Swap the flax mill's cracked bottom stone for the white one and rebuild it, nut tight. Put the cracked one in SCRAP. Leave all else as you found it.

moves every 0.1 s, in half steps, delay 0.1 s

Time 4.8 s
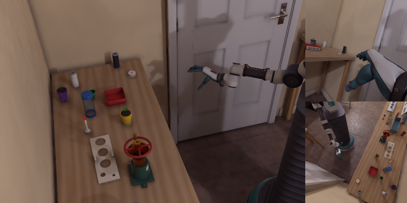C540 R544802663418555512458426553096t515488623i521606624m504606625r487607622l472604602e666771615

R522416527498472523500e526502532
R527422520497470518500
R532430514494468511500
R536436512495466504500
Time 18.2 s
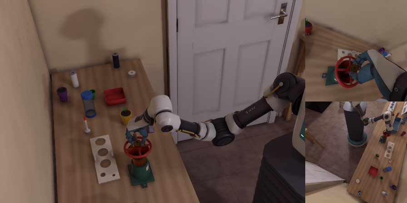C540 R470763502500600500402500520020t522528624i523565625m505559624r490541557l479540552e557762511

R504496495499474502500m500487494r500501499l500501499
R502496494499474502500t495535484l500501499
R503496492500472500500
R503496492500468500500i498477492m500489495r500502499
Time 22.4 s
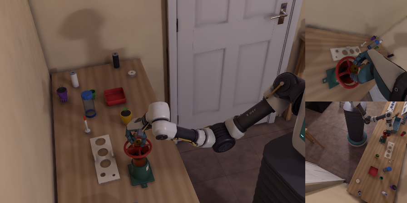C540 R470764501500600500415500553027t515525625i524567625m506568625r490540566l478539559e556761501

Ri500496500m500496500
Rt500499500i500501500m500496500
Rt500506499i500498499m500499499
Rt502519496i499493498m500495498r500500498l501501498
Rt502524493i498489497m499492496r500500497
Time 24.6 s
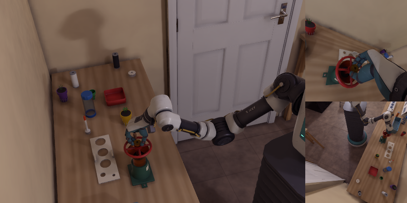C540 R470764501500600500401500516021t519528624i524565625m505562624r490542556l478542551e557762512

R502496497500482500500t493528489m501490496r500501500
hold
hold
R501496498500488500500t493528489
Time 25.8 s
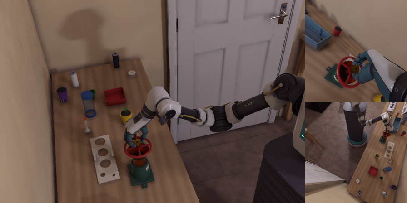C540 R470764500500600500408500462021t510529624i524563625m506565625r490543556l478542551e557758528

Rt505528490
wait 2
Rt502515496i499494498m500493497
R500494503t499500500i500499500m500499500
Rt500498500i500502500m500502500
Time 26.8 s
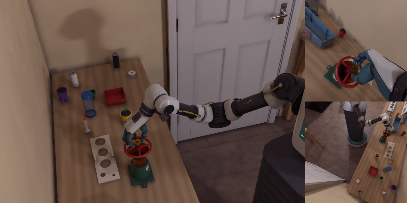C540 R470763501500600500410500457042t512518624i524574625m506575625r490542558l478541552e557757529

R469498482t502496500i500505500r500499506l501498506
R466498489t501500500r500499505
R472496507t501502500i500499500r500499505l500500503
R473496510t501509500l500500502
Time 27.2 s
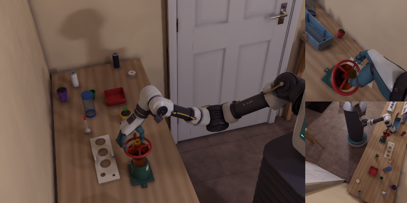C540 R464764500501600500410500457060t515505624i524580625m506580625r490540564l479539558e553755523

R473498500t500512500r500500502
R478496483t501513500
R487496470t503513500
R502494461t505510500
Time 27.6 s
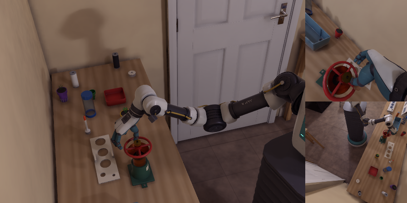C540 R459764500500600500410500457052t510513624i524579625m506580625r490540566l478539559e550753520

R516496462t508507500
R527496470t509501500
R535498484t508495501
R533500500t505492501
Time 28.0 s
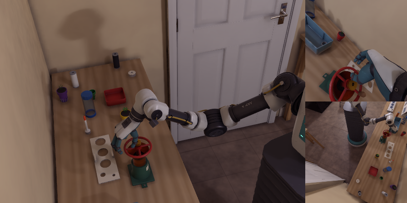C540 R462763493500600500410500457041t518523624i524579625m506580625r490540566l478539559e551755516

R526498515t502492501
R512498527t498493500
R503496532t496494500
R490496533t492494500
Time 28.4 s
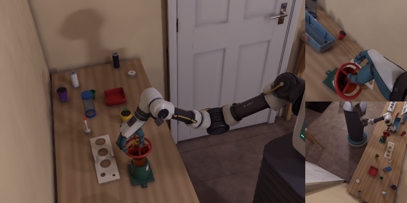C540 R466764496500600499410500457049t525516624i524579625m506580625r490540566l478539559e554756521

R480496530t488496500
R471496518t487502500
R470496503t487509500
R476496482t493512500
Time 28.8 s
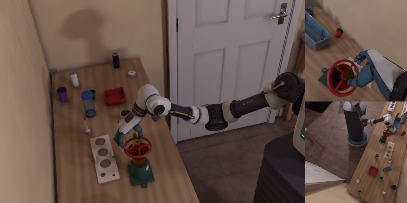C540 R461764501500600500410500457057t512508624i524579625m506580625r490540566l478539559e551753522

R488494469t497509499
R505494464t501507499
R517494468t504504500
R525496474t508501501
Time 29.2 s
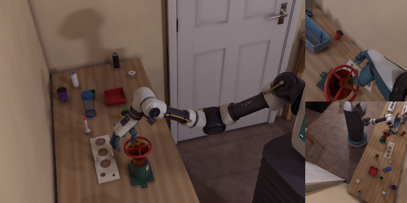C540 R460763495500600500410500457043t505522622i524579625m506580625r490540566l478539559e550753516

R532496484t510495502
R534500498t511491502
R530500513t509487502
R518500529t504485502
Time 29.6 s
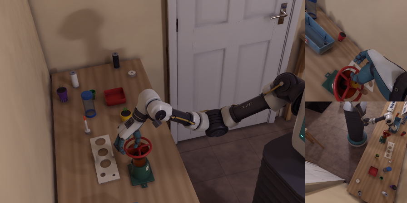C540 R464763493500600500410500457040t517524623i524579625m506580625r490540566l478539559e552756517

R504498538t500486501
R491498536t496490500
R481498528t492495500
R475498514t490501500
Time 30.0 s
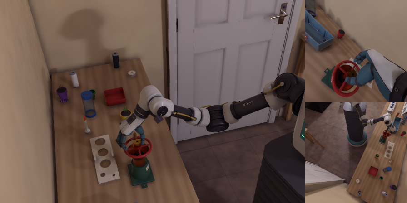C540 R464763500500600500410500457061t523503624i524579625m506580625r490540566l478539559e553755523

R473496500t490507500
R478494483t492511500
R488494473t496513500
R501496466t501513500
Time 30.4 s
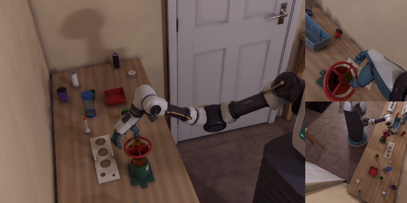C540 R459763499500600500410500457057t506507624i524579625m506580625r490540566l478539559e550752519

R514496465t507512500
R525496466t512509501
R534496475t516503501
R535500494t515494502
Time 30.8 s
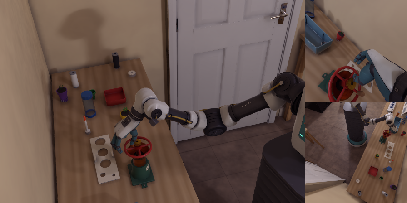C540 R462763493500600500410500456038t511526623i524579625m506580625r490540566l478539559e551755515

R529502514t510490502
R516498529t504491501
R504496535500500500500t501492501
R490496533t496493500
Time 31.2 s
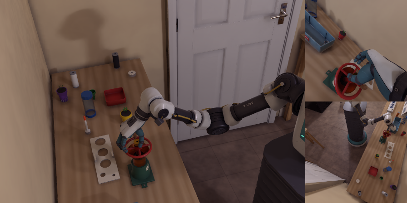C540 R466763496500600499410500457047t525518624i524579625m506580625r490540566l478539559e553756520

R480496527t493494500
R474496515t491500500
R470496503t490507500
R474496485t488513500
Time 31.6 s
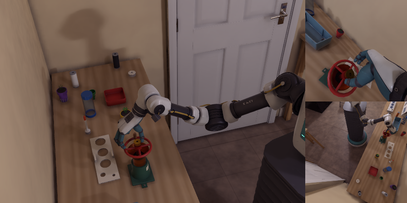C540 R462763501501600500410501457064t520501624i524579625m506580625r490540566l478539559e551753522

R483494470t490517500
R499494462t496517500
R513494460t503515500
R525496466t508510500
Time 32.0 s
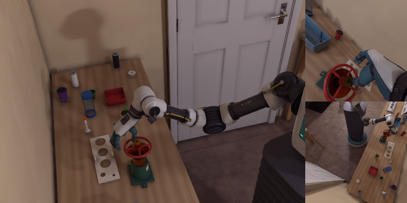C540 R460763496500600500410500457045t503520623i524579625m506580625r490540566l478539559e550753516

R532496477t512503501
R534498495t512495502
R529500512t510490502
R517500528t506487502
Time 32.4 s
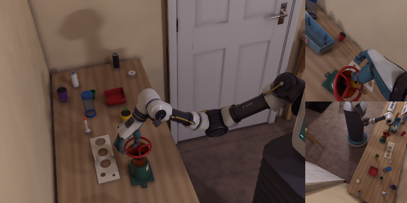C540 R464762493500600500410500456037t516528623i524579625m506580625r490540566l478539559e552755516

R506500535t501485502
R501500526t496486501
Rt491488501
R500498507t490494500
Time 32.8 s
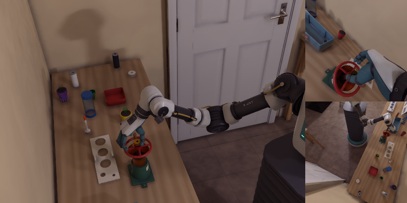C540 R466763498500600500410500457055t525510625i524579625m506580625r490540566l478539559e553756523

Rt488499500
Rt489503499
Rt492505499
R495494504t495507499
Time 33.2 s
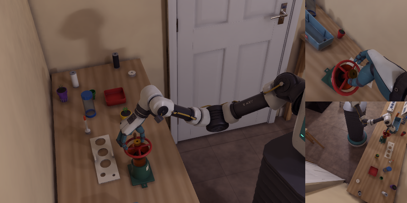C540 R466763499500600500410500457059t514506624i524579625m506580625r490540566l478539559e554756523

R484494511t498508500
R476494509t500509500
R473496500t502510500
R480496487t504509500
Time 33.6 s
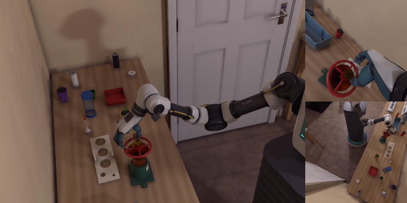C540 R461763500500600500410500457052t509513624i524579625m506580625r490540566l478539559e551753521

R489496474t505506500
R502496467t506504500
R512496467
R524496471t508498501
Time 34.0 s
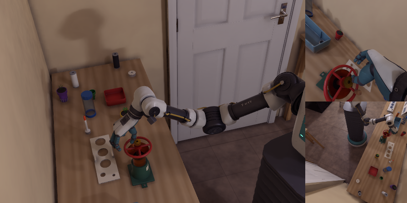C540 R459763496500600500410500457044t510521623i524579625m506580625r490540566l478539559e549752517

R533498480t508494501
R534500495t507491502
R529500512t504489501
R518498526t500491501
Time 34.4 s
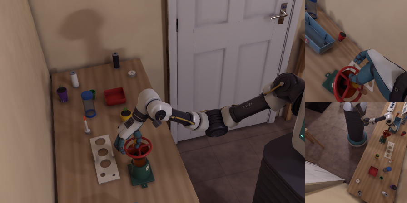C540 R465763493500600500410500457047t520517624i524579625m506580625r490540566l478539559e552756518

R506498535t498493500
R493496532t495495500
R484496528t491498500
R475496516t489503500
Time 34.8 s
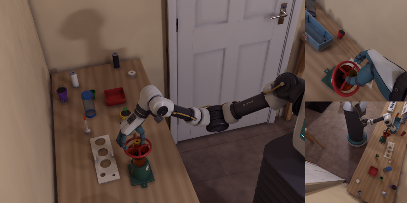C540 R465763499500600500410500457059t524506624i524579625m506580625r490540566l478539559e553755522

R470496503t489509500
R475496486t493511500
R486496472t498511500
R501496466t501509500
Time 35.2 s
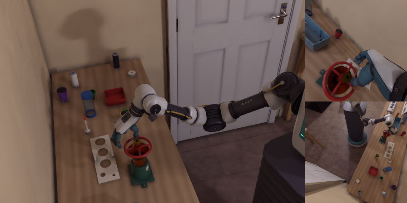C540 R459763499500600500410500457053t508512624i524579625m506580625r490540566l478539559e550752519

R512494464t505507500
R524496468t509505500
R534498475t512499501
R535500494t511493501
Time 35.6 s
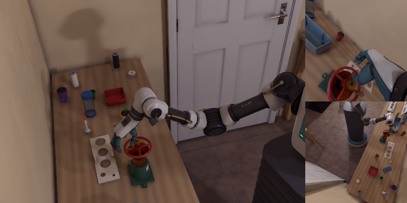C540 R461762494500600500410500456039t510526623i524579625m506580625r490540566l478539559e550753516

R529500512t507489501
R518498526t503490501
R505498534t499492501
R492498531t496495501
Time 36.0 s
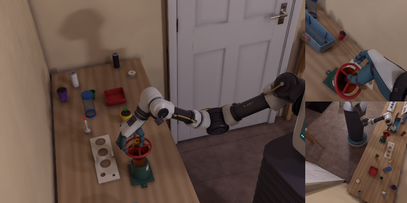C540 R466762497500600500410500457053t523511624i524579625m506580625r490540566l478539559e553756521

R482498527t493500500
R476498512t492505500
R473496500t494509500
R478496483t497509500
